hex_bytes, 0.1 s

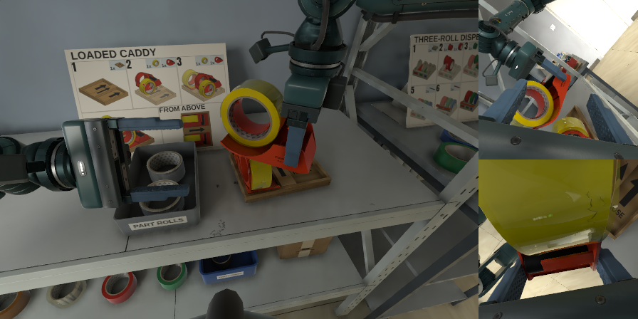R 98 215 296, 1 100 -1, 41 0 91, 75. L -84 186 222, 100 0 8, 3 91 -41, 80. Base. Head -3 40. Camera 411, 0 64 76, 100 0 0

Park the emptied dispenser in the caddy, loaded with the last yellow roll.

7E88708017FE80966D74981880A7F280080080045B800800800800800
